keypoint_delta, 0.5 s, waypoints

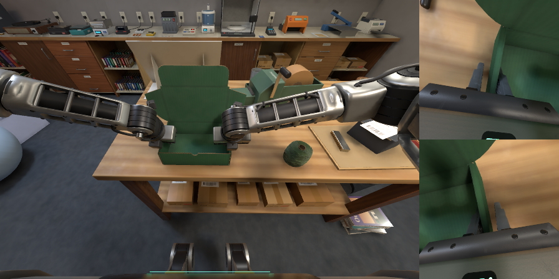R 74 408 343, 6 89 46, 100 -6 -2, 23. L -169 407 351, -3 89 46, 100 5 -4, 23. Base. Head 0 49. Camera 438, 0 75 66, 100 0 0

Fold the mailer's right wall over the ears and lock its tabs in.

R503520499512501502503499501 L496521499490500502499498501 B500500500 E499500
